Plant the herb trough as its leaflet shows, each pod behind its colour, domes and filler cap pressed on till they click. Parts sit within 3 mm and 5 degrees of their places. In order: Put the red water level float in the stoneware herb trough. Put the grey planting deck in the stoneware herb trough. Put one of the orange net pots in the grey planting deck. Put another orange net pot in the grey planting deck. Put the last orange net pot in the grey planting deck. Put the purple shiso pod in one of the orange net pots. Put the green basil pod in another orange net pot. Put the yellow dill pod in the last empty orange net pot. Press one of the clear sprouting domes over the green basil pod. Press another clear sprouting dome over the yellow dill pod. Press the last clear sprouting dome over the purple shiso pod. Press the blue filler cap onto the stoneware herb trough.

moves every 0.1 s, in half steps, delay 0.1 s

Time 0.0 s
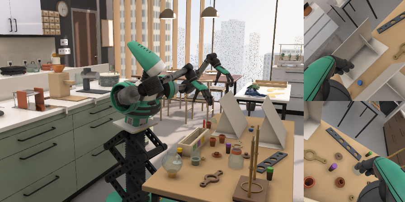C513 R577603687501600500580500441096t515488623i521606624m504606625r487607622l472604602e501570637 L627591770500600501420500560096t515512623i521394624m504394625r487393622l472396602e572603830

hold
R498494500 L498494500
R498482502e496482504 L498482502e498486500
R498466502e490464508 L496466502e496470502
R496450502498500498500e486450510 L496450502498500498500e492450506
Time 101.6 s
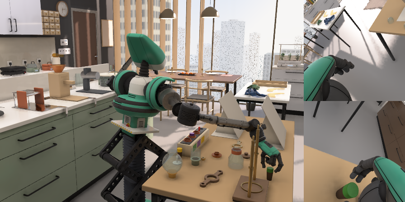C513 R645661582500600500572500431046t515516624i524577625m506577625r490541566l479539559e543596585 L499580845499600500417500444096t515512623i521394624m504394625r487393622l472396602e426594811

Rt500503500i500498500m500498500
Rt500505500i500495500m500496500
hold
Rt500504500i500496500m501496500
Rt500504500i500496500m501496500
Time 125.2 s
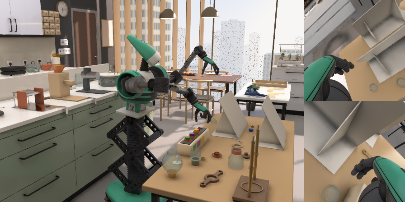C513 R589652747500600499597500477064t515507624i524586625m506586625r490540566l478539559e516579687 L618580848500600501410500544096t515512623i521394624m504394625r487393622l472396602e553594894

R500542506502486498500
hold
R500504500
R500498500500500500500
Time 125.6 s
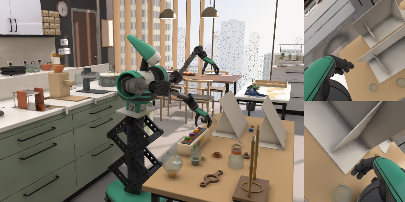C513 R589659748500600500599500486064t515507624i524586625m506586625r490540566l478539559e516582687 L618580847500600501410500544096t515512623i521394624m504394625r487393622l472396602e553594894

R500500500
hold
R498508498
R496520498
R494534498
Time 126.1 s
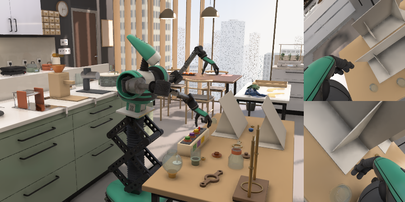C513 R589660748500600500599500486064t515507624i524586625m506586625r490540566l478539559e516583687 L618580847500600501410500544096t515512623i521394624m504394625r487393622l472396602e553594894

R496544500
R498544500
R500536500
R498524500
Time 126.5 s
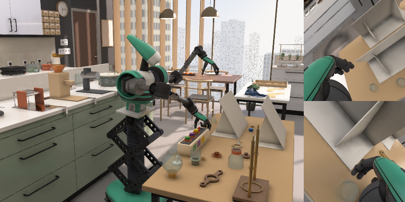C513 R589668748500600500599500486064t515507624i524586625m506586625r490540566l478539559e517588688 L618580847500600501410500544096t515512623i521394624m504394625r487393622l472396602e553594894

hold
hold
hold
Rt500505500i500495500m500495500
hold
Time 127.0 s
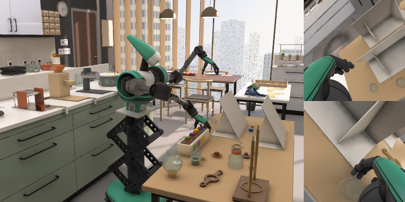C513 R589671748500600500599500486064t515507624i524586625m506586625r490540566l478539559e517589688 L618580847500600501410500544096t515512623i521394624m504394625r487393622l472396602e553594894

Rt500505500i500495500m500495500
Rt500504500i500495500m500495500
Rt500504500i500495500m500495500
Rt500504500i500495500m500495500
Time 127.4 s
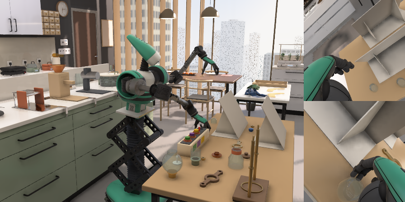C513 R589670748500600500599500486051t515513624i524580625m506580625r490540566l478539559e517589688 L618580847500600501410500544096t515512623i521394624m504394625r487393622l472396602e553594894

Rt500504500i500495500m500495500
Rt500504500i500495500m500495500
Rt500499500i500495500m500495500
Rt501508499i499497500m500497499r500500499
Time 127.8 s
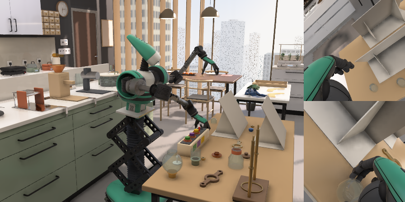C513 R589670748500600500599500486044t515515625i524574625m506574626r490540566l478539559e517589688 L618580847500600501410500544096t515512623i521394624m504394625r487393622l472396602e553594894

Rt502525495i499490498m500490497r500500497l501501498
Rt504541487i498484496m499484494
Rt504542485i498481494m499482493r500500497l501501497
Rt504542484i497478493m499479492r500500497
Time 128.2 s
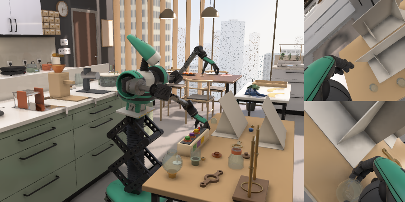C513 R589670748500600500599500486040t515519624i524574625m506574625r490540564l479540558e517589688 L618580847500600501410500544096t515512623i521394624m504394625r487393622l472396602e553594894

Rt504541485i497477494m500478492r500500497l500500498
Ri497477494r500500497l500500498
Rr500500497l500500498
R500484498
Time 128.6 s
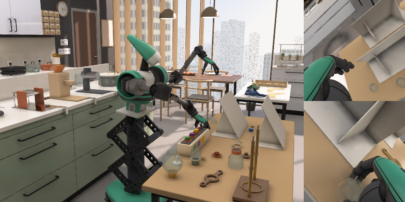C513 R589670748500600500599500486040t516519624i524574625m506574625r490540561l479540555e517589688 L618580847500600501410500544096t515512623i521394624m504394625r487393622l472396602e553594894

R500456498t503542484r500501497l500501498
R498424494500502500500
R494404490500504500500
R490398476500506500500r500501498l500501498
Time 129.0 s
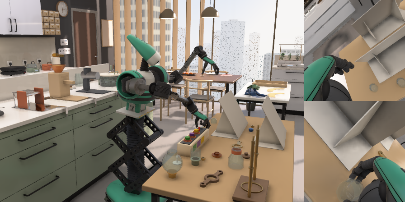C513 R588660747500600500599500485040t515519624i524574625m506574625r490541558l478541553e514582685 L618580847500600501410500544096t515512623i521394624m504394625r487393622l472396602e553594894

R484400460500506500500e462442472
R475412442500506502500
R467428426500506502500r499502499
R461450410500506502500
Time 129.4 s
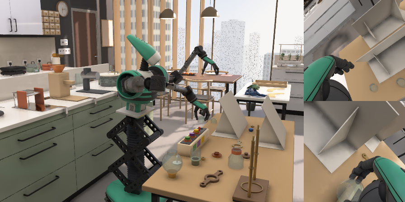C513 R584641738500600500598500481040t515519624i524573625m506574625r490542556l478542551e503572677 L618580848500600500410500544096t515512623i521394624m504394625r487393622l472396602e553594894

R457466402500506500500
R455480398500508500500
R455492398
R455498398500506502500
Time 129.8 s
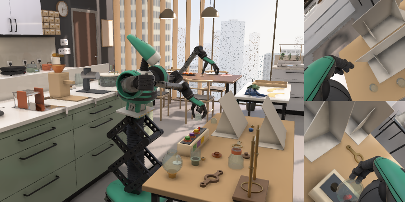C513 R575634715501600500597499476040t515519624i524573625m506574625r490543556l478542551e484572667 L618580847500600500410500544096t515512623i521394624m504394625r487393622l472396602e553594894

R455500398500506502500
R455500398500506502500e408512481
R455500398500506500500
R455500398500508500500
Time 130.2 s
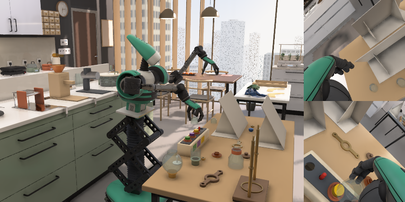C513 R567634697500600500596500472040t515519624i524573625m506574625r490543556l478542551e465576663 L618580847500600501410500544096t515512623i521394624m504394625r487393622l472396602e553594894

R455498398
R457502400500506502500
R459512406500506502500
R467526428498506500500
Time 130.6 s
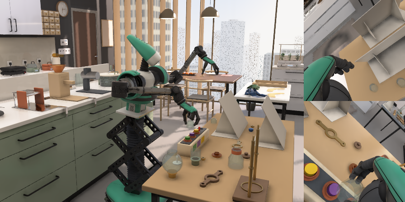C513 R558635676500600500595500468040t515519624i524573625m506574625r490543556l478542551e449581664 L618580847500600501410500544096t515512623i521394624m504394625r487393622l472396602e553594894

R480538458498504500500
R492536482
hold
R500504500
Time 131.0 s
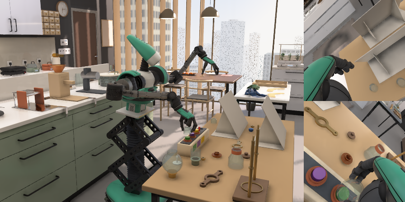C513 R554642668500600500594500465040t515519624i524573625m506574625r490543556l478542551e446583664 L618580847500600501410500544096t515512623i521394624m504394625r487393622l472396602e553594894

hold
hold
R500508498
R500518498502500500500
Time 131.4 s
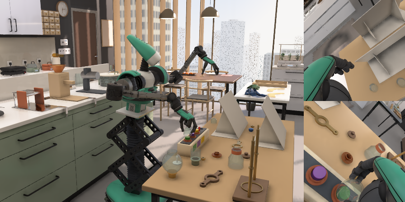C513 R554642667500600499594500465040t515519624i524573625m506574625r490543556l478542551e446583664 L618580847500600501410500544096t515512623i521394624m504394625r487393622l472396602e553593894

R500524496
R500524496502500500500
R500522498
R500520500
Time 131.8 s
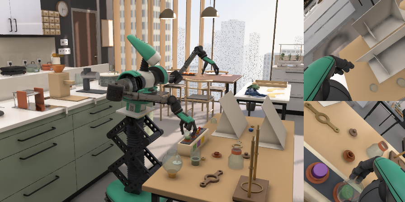C513 R554647667500600501594500465040t515519624i524573625m506574625r490543556l478542551e447584664 L618580847500600501410500544096t515512623i521394624m504394625r487393622l472396602e553594894

R500518500
R500514500
R500512500
R500514500e504492498
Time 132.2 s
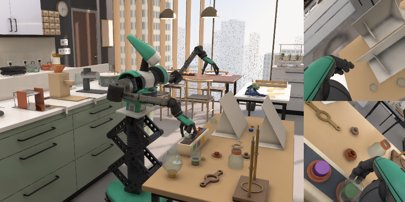C513 R554650667500600501594500466040t515519624i524573625m506574625r490543556l478542551e448584664 L618580848500600501410500544096t515512623i521394624m504394625r487393622l472396602e553593894

R498520500e506494500
R498524500
R498528500
R498530498
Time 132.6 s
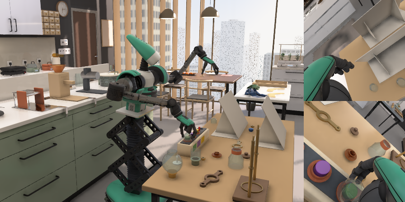C513 R554650667501600500594499466040t514518624i524573625m506573625r490543556l478542551e448583664 L617580848500600500410500544096t515512623i521394624m504394625r487393622l472396602e553594894

hold
hold
R498520498
R498510500
R498498500
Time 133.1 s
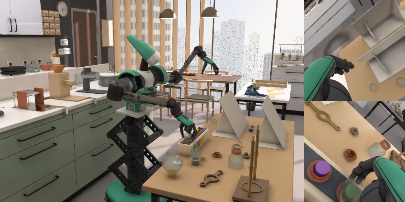C513 R554650667501600500594500465040t514518624i524572625m506573625r490543556l478542551e448583664 L618580848500600500410500544096t515512623i521394624m504394625r487393622l472396602e553594894

R498488500
R498486500
hold
hold
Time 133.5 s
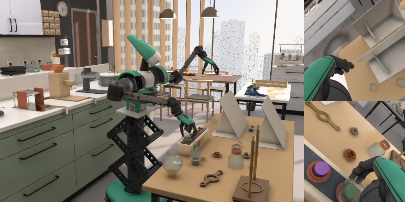C513 R554648667500600501594500466040t514518624i524573625m506573625r490543556l478542551e448583664 L618580847500600501410500544096t515512623i521394624m504394625r487393622l472396602e553594894

hold
hold
R500506500
R500510500
R500510500
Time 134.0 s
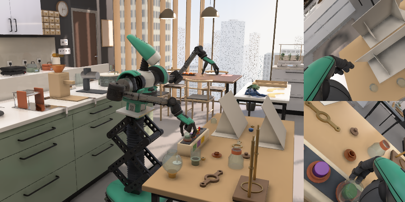C513 R554649667500600501594500466040t514518624i524573625m506573625r490543556l478542551e448583664 L618580847500600501410500544096t515512623i521394624m504394625r487393622l472396602e553594894

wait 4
R498500500
hold
R498502500
hold
hold
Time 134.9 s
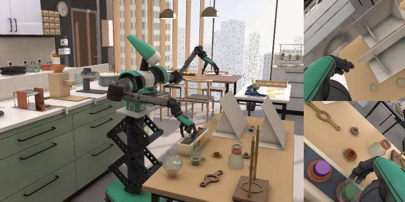C513 R554650667500600501594500466040t514518624i524573625m506573625r490543556l478542551e448583664 L618580848500600501410500544096t515512623i521394624m504394625r487393622l472396602e553594894

hold
Li501500500r500508501l500501501
Li502500500m501500500r500538496l502520507
Lm502500500r502563471l505552499
Li502500500r502555450l507563472
Lr502529450l505543453
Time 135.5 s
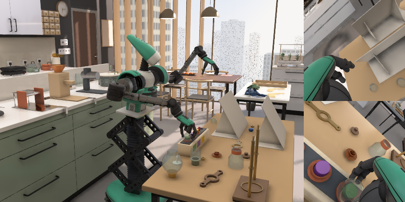C513 R554650667500600501594500466040t514518624i524573625m506573625r490543556l478542551e448583664 L618580848500600501410500544096t515512623i523395624m506394625r489454596l476446602e553594894

Lr501506474l502516460
Ll500501483
Lr501500498l501500497
Rt502522495i499489498m500489497 L502504486t500495501i500508501m500506500r500500496l501499497e494488506
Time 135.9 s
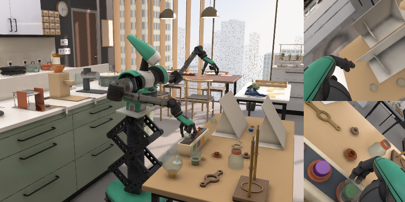C513 R554650667500600501594500466040t514518624i524573625m506573625r490543556l478542551e448583664 L618580848500600501410500544096t515512623i524395624m506394625r490460570l478462563e553594894

R498500498t500501500i500499500m500499500 L508512462t500489501i500514501m500511500e488472512
Rt500499500i500501500m500501500 L513522440t500489501i500514501m500512500r500500498e494468508
R498498498t500498500i499501500m500501500 L517528428t500487500i500511500m500512500l500500499e520496486
R498488500t500498500i499502500m500501500 L517538422t500493500i500504500m500510500
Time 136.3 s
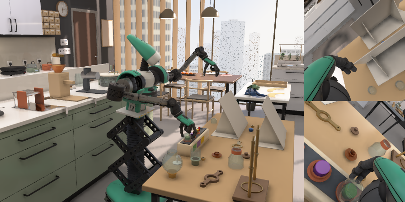C513 R554650667500600501594500466044t514516624i525576626m506576625r490543556l478542551e448584664 L620585837499600501410499544077t515500624i524410626m506407625r490460566l479461560e553589894

R500466500t500498500i499502500m500502500 L517554424t500494500i500504500m500505500
R496444500t500492500i500508500m500508500r500498504l501498502 L515576436i500501500m501500500
R482422502500502500500t501490500i500511500m500512500l500499503 L510590454t500490500i500504500m500503500r500500499l500500499
R466410502t501493500i500508500m501508500r500498507l501498506 L506598470t500499500i500499500m500501500r500499500e478520514
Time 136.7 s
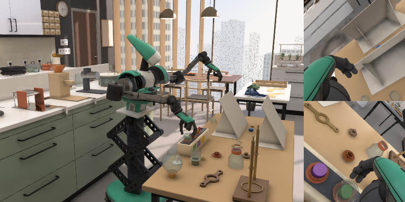C513 R553642667500600501594500465054t514512624i524580626m506580625r490542557l478541552e444583665 L623597825499600501410499544067t515494624i524413626m506411625r490460566l479461560e557595891

R454404502500502500500l500500504 L504602484t500492500i500504500m500505500r500500499e470514522
R448406501500504500500r500500503 L504604492t500503500i500499500m500501500r500500501e468512522
R448408499r500500502l500500502 L502604496500500498500
R448406499500504502500t500501500r500500502 L502602498m500499500l500500501
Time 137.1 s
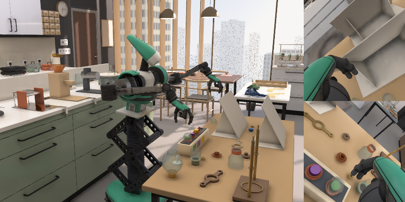C513 R544623667501600500593499463064t515507624i524586626m507586625r490541563l478540557e435585668 L624618822499600500410499544060t515490624i524415626m506415625r490460566l478461559e551598895

R448406501500504502500 L500606500
R448406501500504502500r500500502l501500501 L500606500
R448406501500504502500 L502600500
R448406499500504502500 L502590500
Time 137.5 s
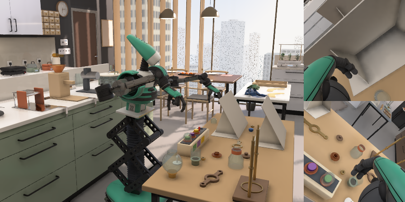C513 R533604667500600500592500460064t515507624i524586626m507586625r490541565l478540558e430586670 L624640821500600500410500545064t515493624i524414626m506414625r490460566l478461560e546607895

R448404499500504500500l500499501 L500572500
R448406501500504500500 L498552500
R450412500500504502500 L500526500
R456428498
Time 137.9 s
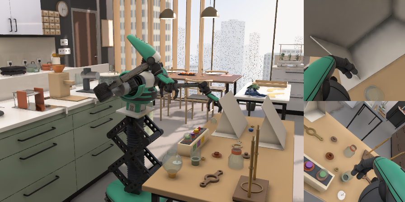C513 R522585667501600500590499457064t515507624i524586626m507586625r490541566l478539559e429584670 L624653821500600500410500545064t515493624i524414626m506414625r490460566l478461560e544612895

R470462500502502502500
R482492500
R490502500500502500500
hold
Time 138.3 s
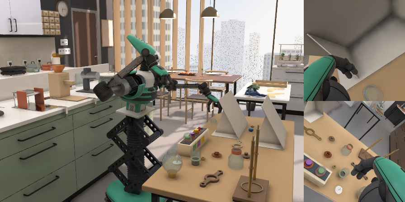C513 R516578667500600500590500456064t515507624i524586626m507586625r490541566l478539559e429584670 L624653821500600500410500544064t515493624i524414626m506414625r490460566l478461560e544612895

R500500500
hold
L500504500
L498518500
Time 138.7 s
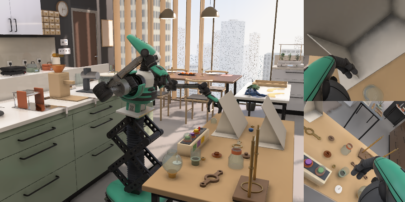C513 R516578667500600500590500456064t515507624i524586626m507586625r490541566l478539559e429584670 L624653821500600500410500544064t515493624i524414626m506414625r490460566l478461560e544612894

L498534500
L498548500
L498554498
L500554498
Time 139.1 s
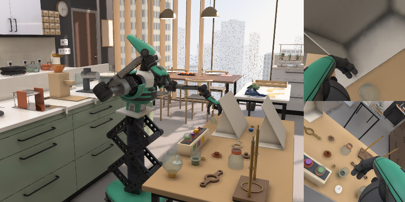C513 R516578667500600500590500456064t515507624i524586626m507586625r490541566l478539559e429584670 L623662821500600500410500544064t515493624i524414626m506414625r490460566l478461560e543615894

L500550500
L500540500
L500530500
L500516500
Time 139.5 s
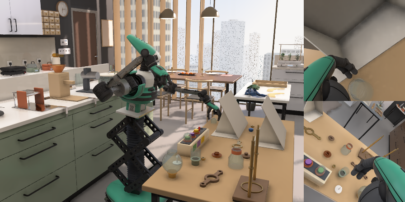C513 R516578667500600500590500456064t515507624i524586626m507586625r490541566l478539559e429584670 L624670821500600500410500544064t515493624i524414626m506414625r490460566l478461560e542619892

hold
hold
Lt500499500m500501500
Lt500495500i500504500m500505500
hold
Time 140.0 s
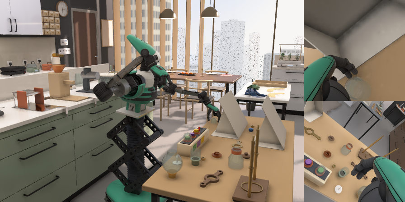C513 R516578667500600500590500456064t515507624i524586626m507586625r490541566l478539559e429584670 L624672821500600500410500544062t515492624i524414626m506415625r490460566l478461560e542619892

Lt500495500i500504500m500505500
Lt500496500i500505500m500505500
Lt500496500i500505500m500505500
Lt500496500i500505500m500505500
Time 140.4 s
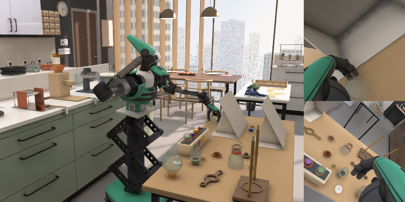C513 R516578667500600500590500456064t515507624i524586626m507586625r490541566l478539559e429584670 L624672821500600500410500544050t515486624i524421626m506422625r490460566l478461560e542619892

Lt500496500i500505500m500505500
Lt500496500i500506500m500505500
Lt500501500i500506500m500500499
Lt500498500i500502500m500502500
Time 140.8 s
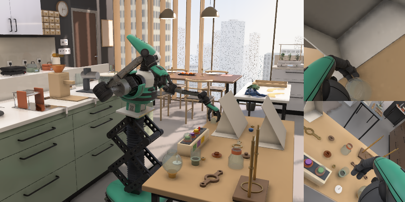C513 R516578667500600500590500456064t515507624i524586626m507586625r490541566l478539559e429584670 L624672821500600500410500544044t515485625i524426626m506425626r490460566l478461560e542619892

Lt501481496i499508498m500509497r500500498l501500498
Lt503464490i498515496m500517495r500500497
Lt504457485i498520494m499520492l501500497
Lr500500497l501500497
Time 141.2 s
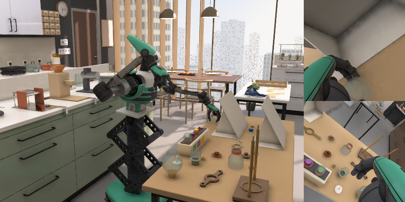C513 R516578667500600500590500456064t515507624i524586626m507586625r490541566l478539559e429584670 L624672821500600500410500544040t515482624i524426625m506426625r490460564l479461558e542619892

Lt504458485i497522494m500522492r500500497
Lt503463488i497520495m501519494r500500497l501500498
Lt502470492i498516496m501516495r500500497l500500498
Lr500500497l500500498
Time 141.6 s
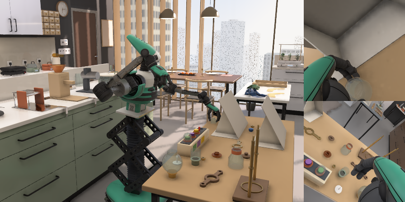C513 R516578667500600500590500456064t515507624i524586626m507586625r490541566l478539559e429584670 L624672821500600500410500544040t515482624i524427625m506427625r490460560l479461555e542619892

L498498500l500500498
L498476500r500499497l500499498
L498446498500502500500
L494420486500506500500
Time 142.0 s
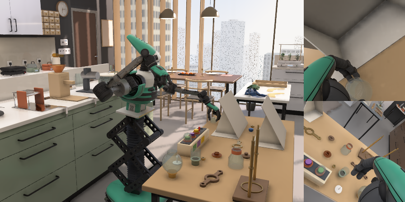C513 R516578667500600500590500456064t515507624i524586626m507586625r490541566l478539559e429584670 L623667821500600500411500545041t515482624i525427625m507427625r491460558l479460552e542617893

L488406470500508500500r499499499l500499499
L477410448500510500500t503468491m499516495
L469422428500512500500r499499499l500499499
L461442412500512502500r500498499l500499499
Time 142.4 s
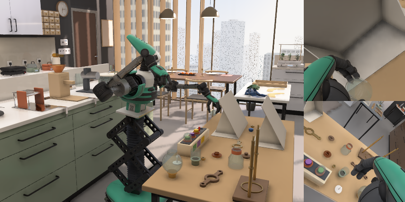C513 R516578667500600500590500456064t515507624i524586626m507586625r490541566l478539559e429584670 L618648809501600500414501552040t516482624i525427625m506427625r490459556l478459551e548614891

L457458402500512502500t503464489i497518496m500518494
L455472396500512500500t504460486i497520495m500520493
L455480394500512500500t504458484i497522494m500521492
L453486394500512500500
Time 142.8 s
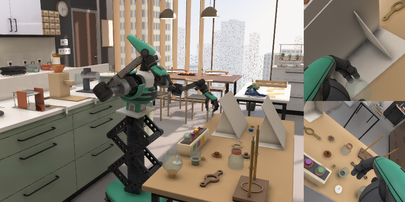C513 R516578667500600500590500456064t515507624i524586626m507586625r490541566l478539559e429584670 L610643791500600500418500558040t516482624i525427625m506427625r490457556l478458551e557622878

L453488394500512500500
L453488394498512500500t503463488i497519495m500519494
L453488394498512500500t503467490i497517495m500517494
L453490396500512500500t503464489i497518495m500518494
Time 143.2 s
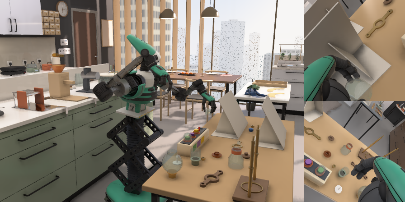C513 R516578667500600500590500456064t515507624i524586626m507586625r490541566l478539559e429584670 L599640766500600500424500565040t516482624i525427625m506427625r490457556l478458551e564628860

L453488396500512500500t502469491i497516496m500516494
L455488396500512500500m500516495
L453488394498512500500
L453488394498512500500t503468491
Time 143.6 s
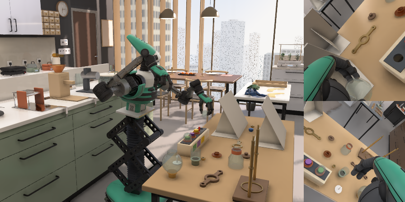C513 R516578667500600500590500456064t515507624i524586626m507586625r490541566l478539559e429584670 L590638744500600500430500572040t516482624i524427625m506427625r490457556l478458551e568629839

L453488396500512500500t503464488i498519495m500518493
L453488396500512500500t504460486i497521494m500520492
L453488396498512498500t504458485i497522494m500521492e499474412
L453488396498512498500e505458420
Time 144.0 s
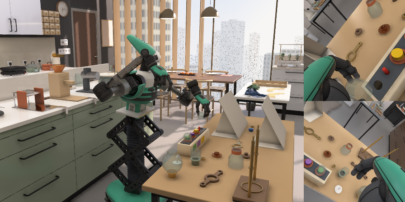C513 R516578667500600500590500456064t515507624i524586626m507586625r490541566l478539559e429584670 L581636726500600501436499577040t516482624i524427625m506427625r490457556l478458551e568626819

L455488398498512500500e499458420
L457498400498510500500e485470420
L459508406498510500500
L469524430498508500500
